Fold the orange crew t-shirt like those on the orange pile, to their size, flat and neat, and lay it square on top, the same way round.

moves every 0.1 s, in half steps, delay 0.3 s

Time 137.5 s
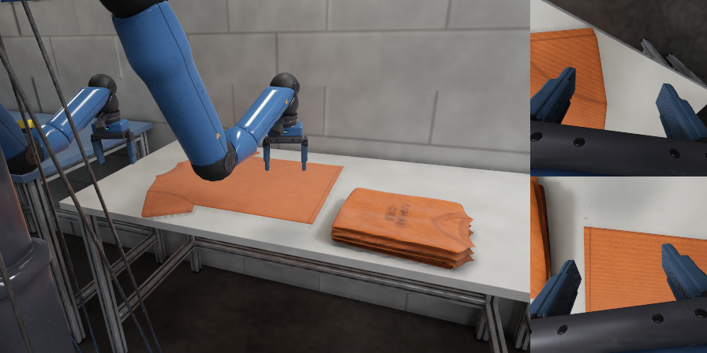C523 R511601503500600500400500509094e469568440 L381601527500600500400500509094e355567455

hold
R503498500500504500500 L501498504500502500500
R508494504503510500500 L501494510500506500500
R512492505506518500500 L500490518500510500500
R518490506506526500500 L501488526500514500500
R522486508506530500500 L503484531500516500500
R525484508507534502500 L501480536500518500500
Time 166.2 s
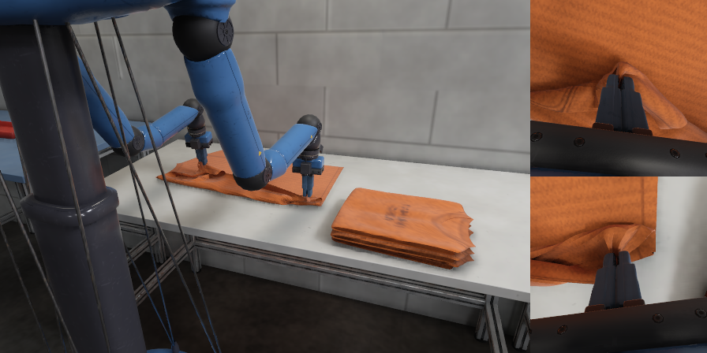C523 R531639533498600493595500468004e489588471 L435635605504599515597500474005e395580527

R499506498496500501500 L506516516
R500504497496500501500 L505510512498500501500
hold
L500500503
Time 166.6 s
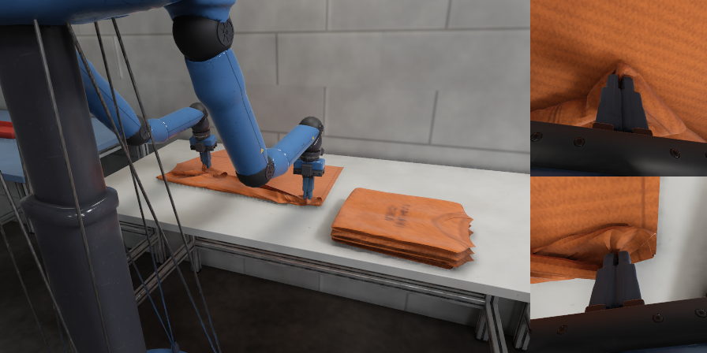C523 R531641533496599488595500468004e490587473 L438640610503599512597500476005e398575533

hold
L500500500500498500500
L500500500
hold
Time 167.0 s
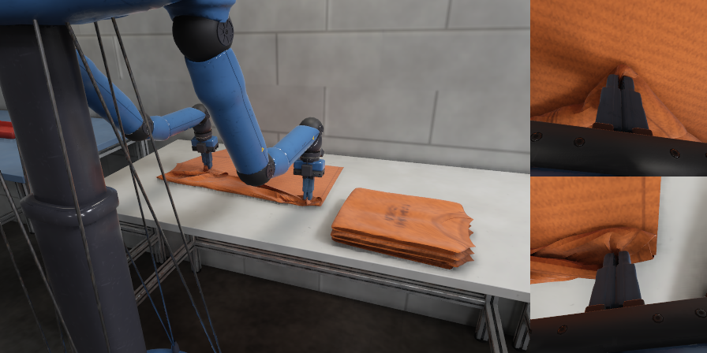C523 R531641533496599487595500468004e491587473 L438641611503599512597500475005e398574534

R500500500
R501502504 L498502501
R505504509
R509504514 L500504500
R508504516 L500506500
R508506516 L500506500
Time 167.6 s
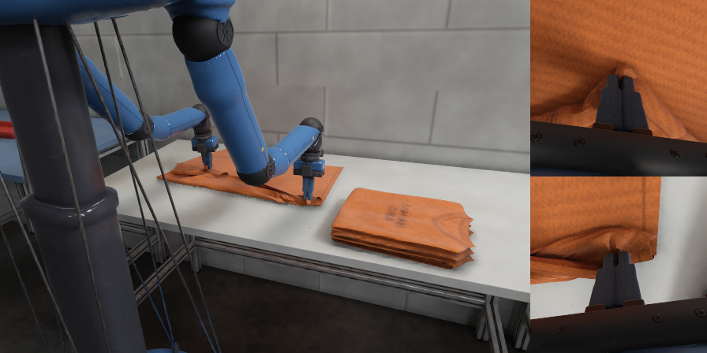C523 R531641533496599487595500468004e491586474 L438641611503599512597500476005e398574535

R508506516 L500504500
R509506514 L500504500
R507504512500500500512 L500506500500500500511
hold
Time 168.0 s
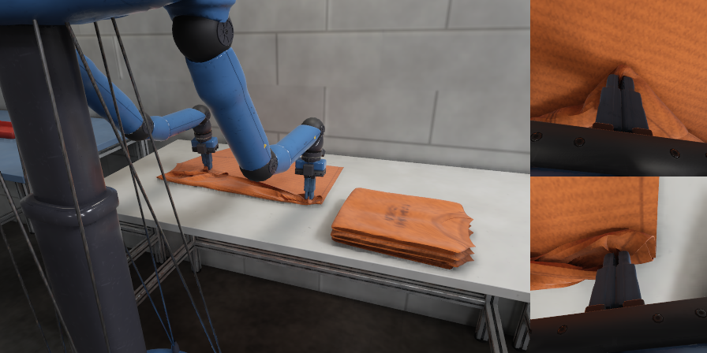C523 R533642537495599487595500468004e493584478 L438642611503599512597500476005e398574535

hold
hold
hold
R500500500
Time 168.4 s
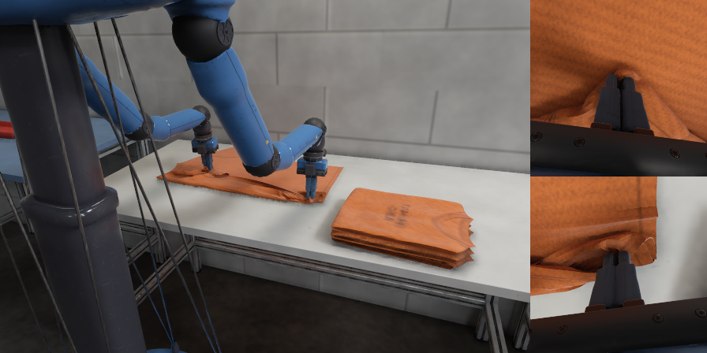C523 R534643539495599487595500468005e494583479 L438643611503599512597500476016e398573535

R500500500500500500510 L500500500500500500513
hold
hold
hold
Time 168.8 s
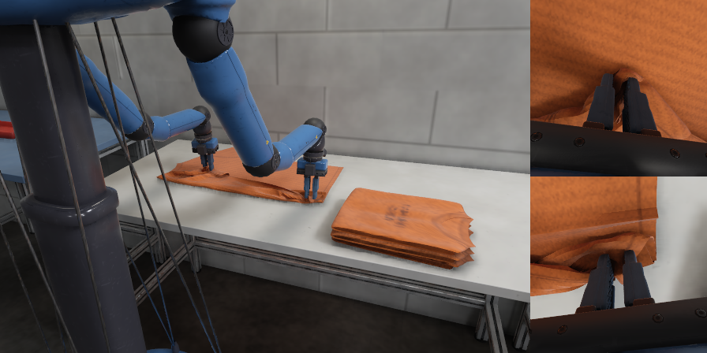C523 R534643539495599487595500468023e494583479 L438643611503599512597500476022e398573535

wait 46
R500500500500500500509 L500500500500500500511
hold
hold
hold
hold
hold
hold
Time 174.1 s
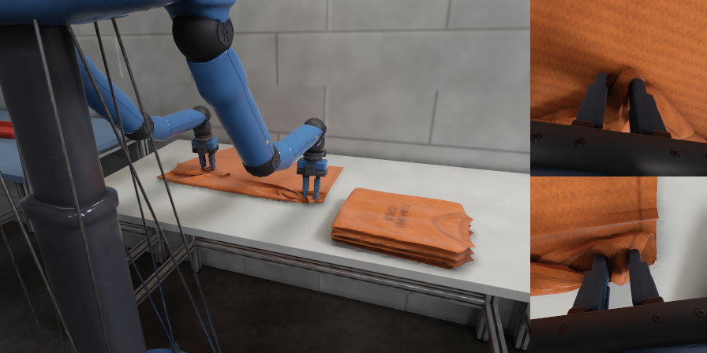C523 R534643539495599487595500468030e494583479 L438643611503599512597500476032e398573535

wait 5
R500492500502500499500 L500492500
R500482500504500499500 L500484500
R500474500506500498500 L500478503502500499500
R500470500506500498500 L500472503504500499500
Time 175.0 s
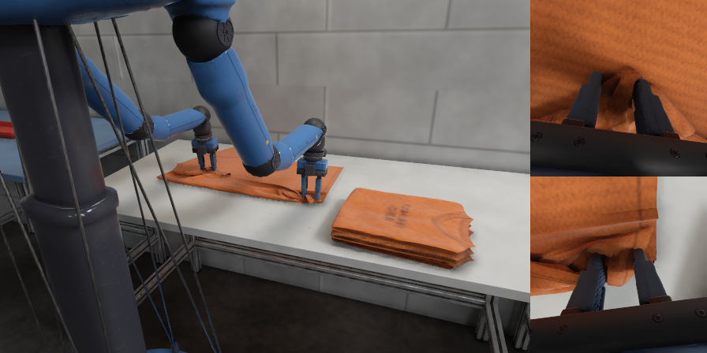C523 R534643539496599487595500468035e494584479 L438642611503599512597500476040e398573535

R500464500507500496500 L501466502
R501462502509500498500 L501462502503500500500
R501466504510500497500 L501460504504500499500
R501468504515500496505 L501462504506500498500
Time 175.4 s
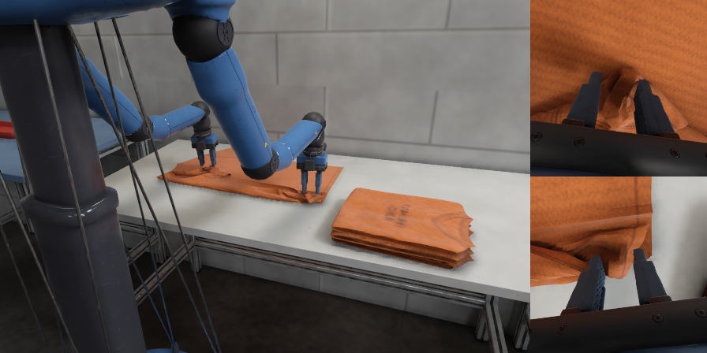C523 R534636539498600492595500468035e493585477 L438637612504599513597500476040e398575534

R501468507516500494500 L501460504510500497500
R502468509518500493500 L503460503513500497500
R502470512518500493500 L503460503513500497500
R504470515516500494500 L501460504513500497500
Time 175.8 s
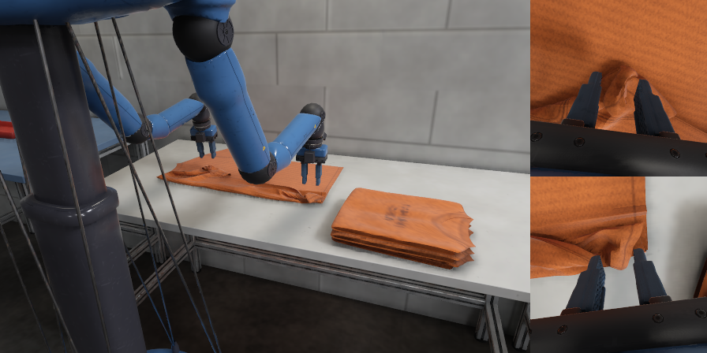C523 R535629540501600503595500467035e491587473 L438628613505598519597499476040e397576532

R504472517517500496500 L502462506513500497500
R503472519519500495500 L502462506513500497500
R504472520518500493500 L504460505513500497500
R504472523518500493500 L503460503513500497500
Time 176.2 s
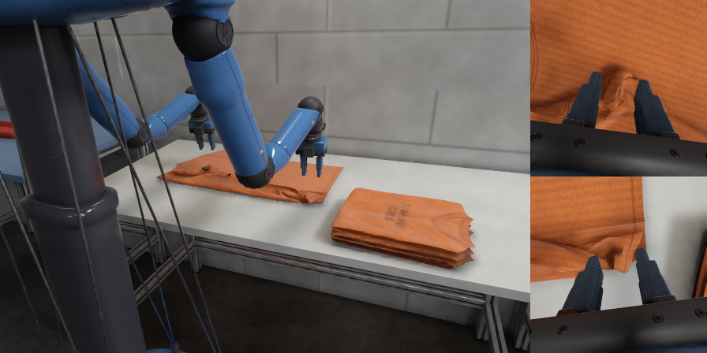C523 R536622544505598516595500468040e490588471 L439619614508595529597500476040e396579528

R505474525518500493500 L501460504513500497500
R505476525516500494500 L502460506513500497500
R505478527517500496500 L502460506513500497500
R506480529519500495500 L501462504513500497500
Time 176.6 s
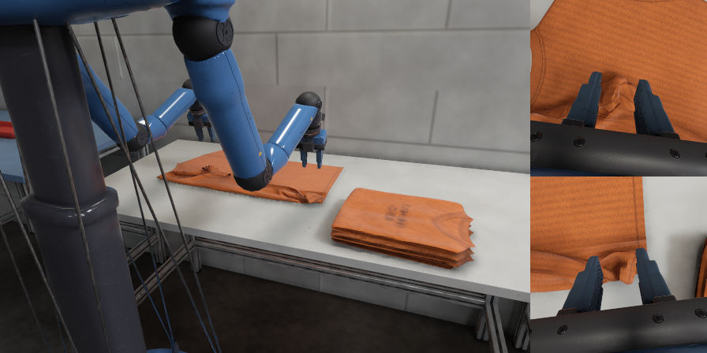C523 R537616549511595530595500467040e489589469 L439610615510592539597500476040e395580526

R505482525516500494500 L503466503512500498500
R504484523513500494500 L503470503509500498500
R504488520512500495500 L503474503509500498500
R502494514509500498500 L501480502506500498500
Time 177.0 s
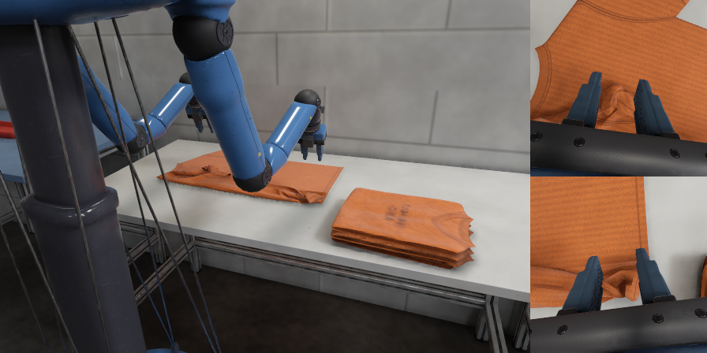C523 R538611555514590542595500467040e488589469 L440601616512587547597500476040e395581525

R501496507504500499500
hold
hold
hold
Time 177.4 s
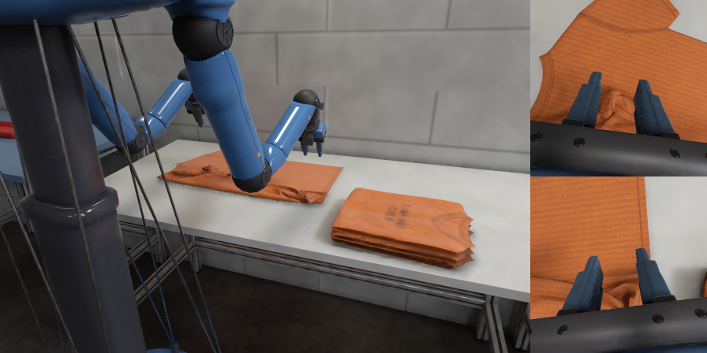C523 R538610558516587547595500467040e488589469 L440597616513585551597499476040e395581524

R500504500 L500502500
R500516500e499516498 L500514500e499516498
R499532498e499534498 L499532498e499534498
R499546498e499542498 L500546500e500544497
R500552500e497542497 L501552502e499544496
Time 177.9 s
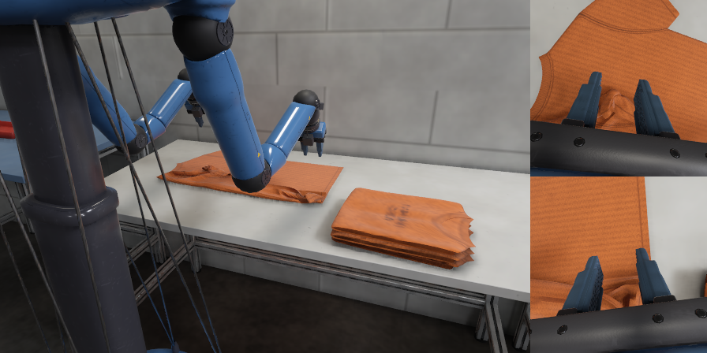C523 R538611558516587547595500467040e488590468 L440599616513585551597499476040e395582524

R500546500e499540498 L500546500e499542496
R500538500e500540500 L499538498e499540498
R500536500e500540500 L499536498e500540500
R500536500e500540500 L500536500e500540500
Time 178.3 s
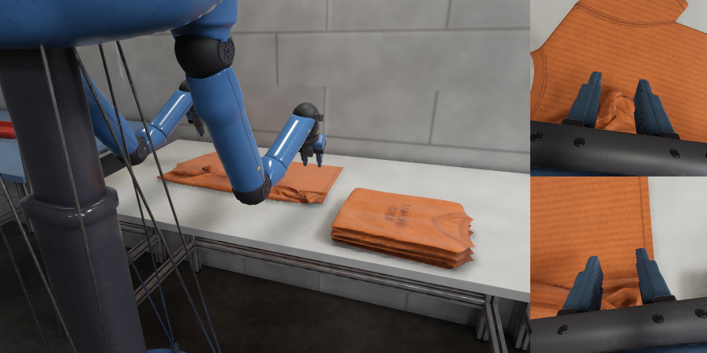C523 R538622558516587547595500467040e488600468 L440610616513585551597499476040e395592524

R500526500e503538503 L500526500e503538503
hold
hold
hold
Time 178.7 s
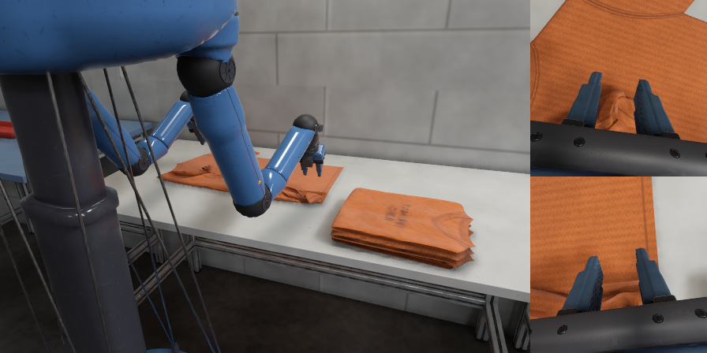C523 R538630558516587547595500467040e488609468 L440617616513585551597499476040e395601524

hold
hold
R498500494499496496496 L500502497500496497497
R498500488499490493500 L499504496499492493500
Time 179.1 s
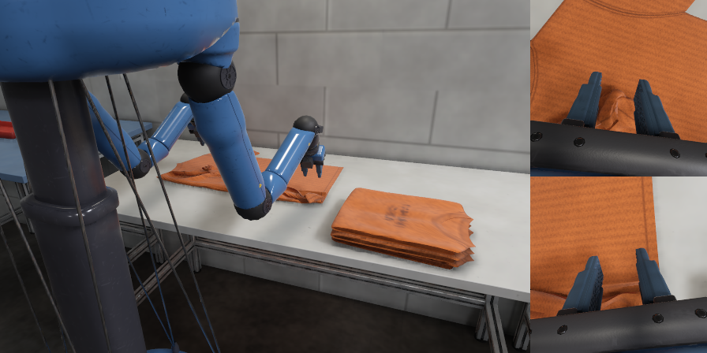C523 R538630558516587547595500467040e488609469 L440617616513585551597499476040e395601524

R497500481498486491500 L498506491498488491500
R496498477498484488500 L495506488498484488500
R494498474498480486500 L496508485497480484500
R494500471497476481500 L496510485496478483500
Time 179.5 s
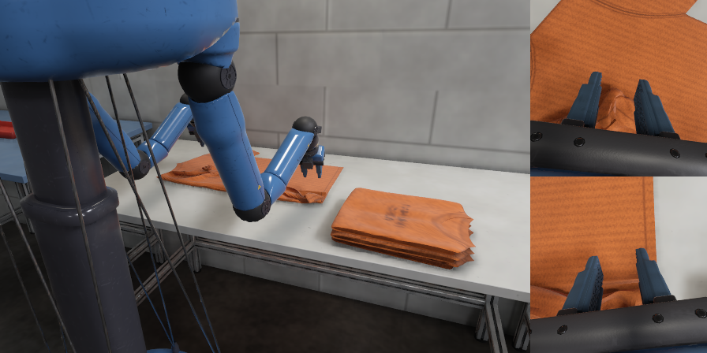C523 R538630556517586548596495474040e487610466 L440618615514585551598495481037e395602523

R494500471497474481500 L496510485496476483500
R494500471496472483500 L496510483497476481500
R494498471496472483500 L496508483497476481500
R492498472497474481500 L496510483495476481500
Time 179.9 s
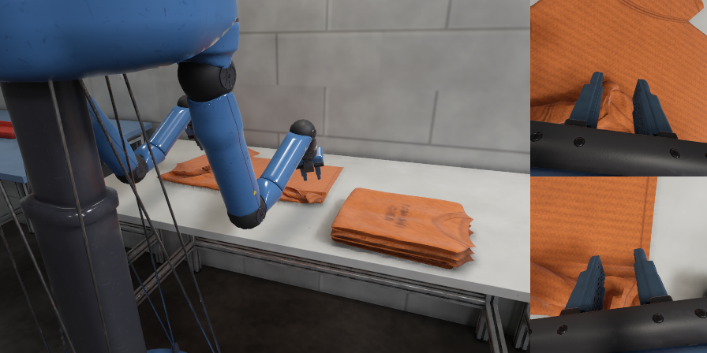C523 R537629550520585550598482491036e483612460 L439620612516584551598482498037e392604520

R494500474497474481500 L496510485496476480500
R495500475497474481500 L496510485497476481500
R495500475497474481500 L496510485496476483500
R494500477497474481500 L494510484496476483500
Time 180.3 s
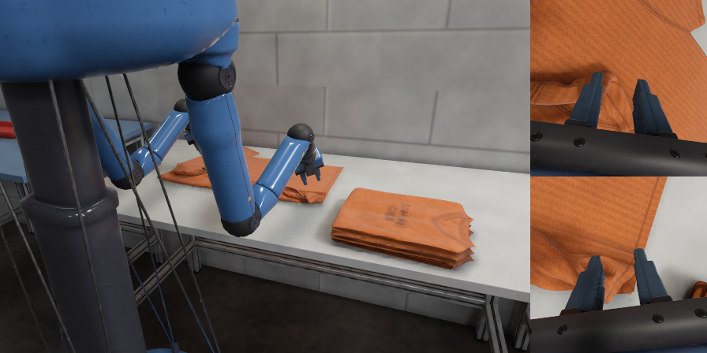C523 R535629543521583552594468513036e480614454 L438622608519583552593468517037e390607515

R492498478497474481500 L494510484497476481500
R492500478495474481500 L496510483496476480500
R495502478495474481500 L497510484495476481500
R496504480496476480500 L496510485496476483500
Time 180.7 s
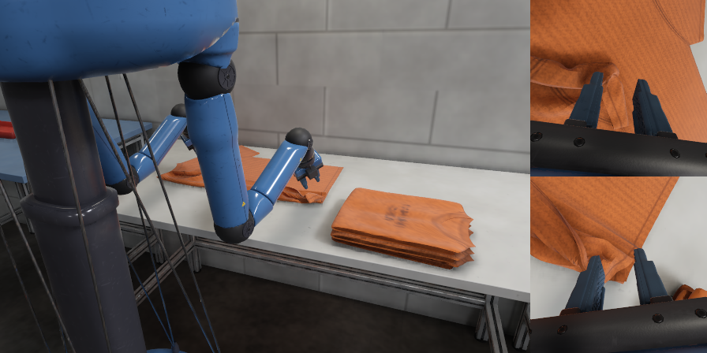C523 R534629538522581555584456532036e476615449 L437625605521582554583456535037e387609511

R495504481496476480500 L496508485497476481500
R495506481495474481500 L494510484496476480500
R495508481495474481500 L494510484496476480500
R494508484496476480500 L494510484496476483500
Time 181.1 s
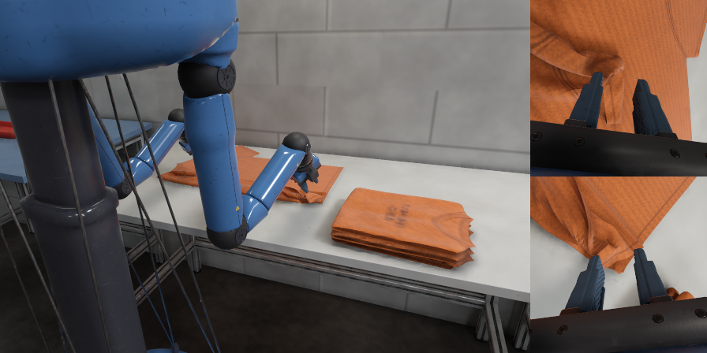C523 R533630534524579556568445549036e472615444 L436627602522580556567446551037e385611506

R493510482495476481500 L496510485496476483500
R494510484496476483500 L496510485496478483500
R495510488497478484500 L497508487497480484500
R495508491496482485500 L495506488497482487500
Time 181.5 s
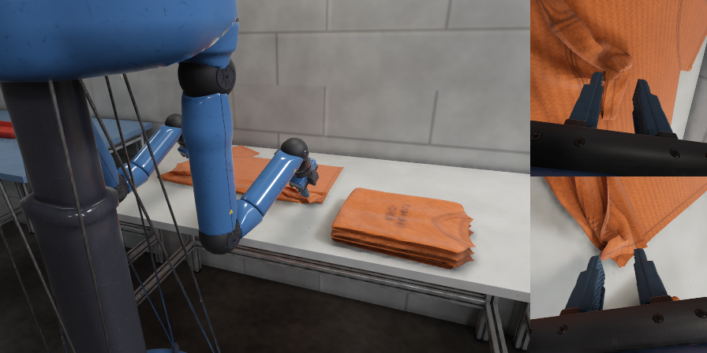C523 R531632530524578558548439563036e468615439 L435629598523578558548439564037e382612501

R496506493497486490500 L496504493499486490500
R498504494498490491500 L498504494499490493500
R499502496499494496500
hold
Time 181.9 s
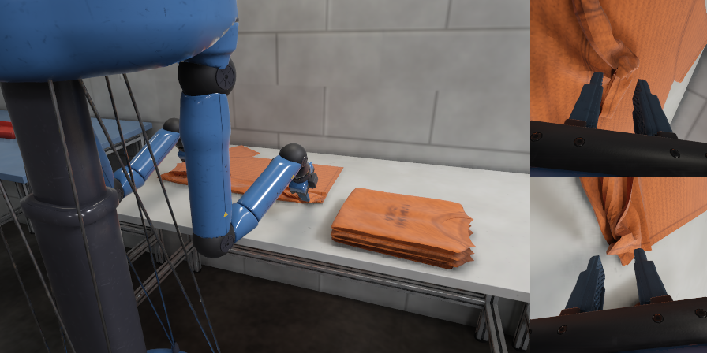C523 R530634527524577559532436570036e466615437 L434631596524577560532436570037e380613498

R500500500
L500500500
R501500502
R502506506 L503504503
R505510509 L504508507
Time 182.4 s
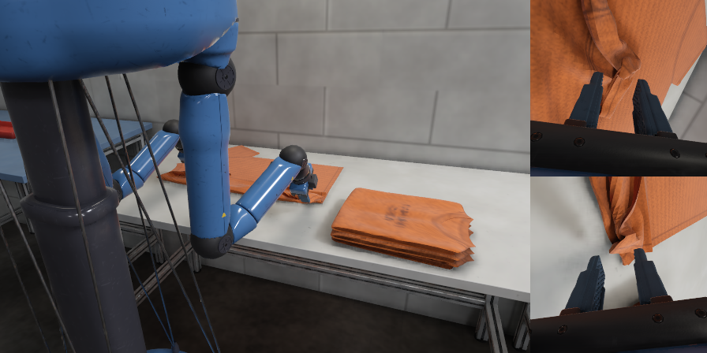C523 R530634527524577560529436571036e465615436 L434631595523577560529436571037e380613497

R505514512 L505510509
R506516513 L503512510
R507518515 L503512510
R507516515 L503512510
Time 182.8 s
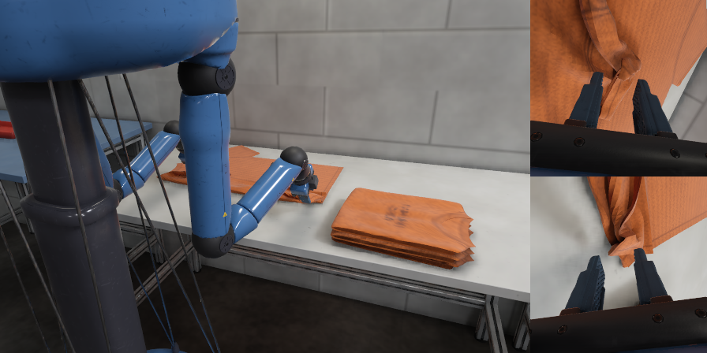C523 R531636529524577560529436571036e466615437 L435633597523577560529436571037e380613498

R506514510 L503510510
R505510509 L504508507
R502508506 L504504505
R503504503 L503502503
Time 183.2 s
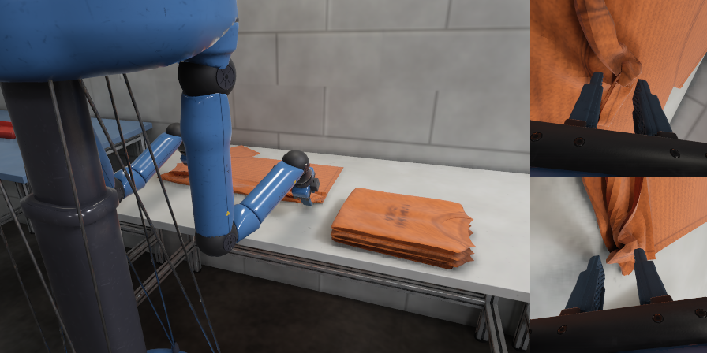C523 R533640532524577560529436571036e468615439 L436635599523577559530436571037e381613499

R501502502
hold
hold
R501500504 L501504504
